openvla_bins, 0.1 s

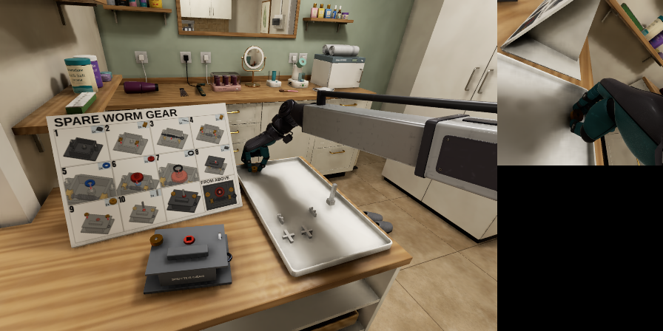R 20 8 868, -4 87 49, -100 -6 3, 17, tips 15 31 122, 24 62 123, 6 63 123, -8 30 74, -17 31 66. Base. Camera 1297, 4 -87 -50

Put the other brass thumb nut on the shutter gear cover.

128 125 127 128 128 128 6 128 128 128 128 128 128 128 128 128 128 128 127 128 128 128 128 128 128
